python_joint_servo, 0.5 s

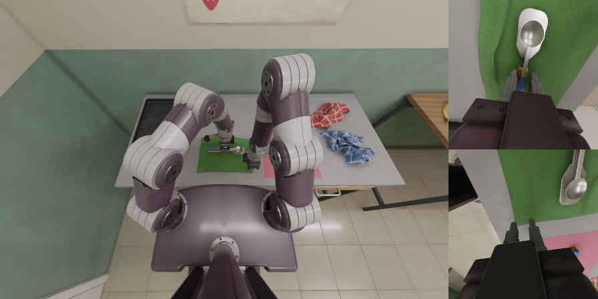R joints -14 41 -2 148 -1 -8 -75, 291 -131 854, 1 1 -100, 100 -1 1, 25. L joints -30 32 38 86 0 24 -61, 399 -4 832, 1 0 -100, -100 1 -1, 28. Torso joints 708. Base. Head 0 62. Camera 7 0 1565, 47 0 -88, 0 -100 0
right.servo_j([-0.248, 0.724, -0.040, 2.582, -0.012, -0.139, -1.303])
right.gripper.move(0.025)
left.servo_j([-0.519, 0.550, 0.666, 1.502, -0.001, 0.412, -1.058])
left.gripper.move(0.028)
torso.move(0.708)
base.move(0.000, 0.000, 0.000)
head.move(0.001, 1.083)

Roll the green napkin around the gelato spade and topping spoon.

left.servo_j([-0.515, 0.484, 0.650, 1.542, -0.001, 0.454, -1.062])
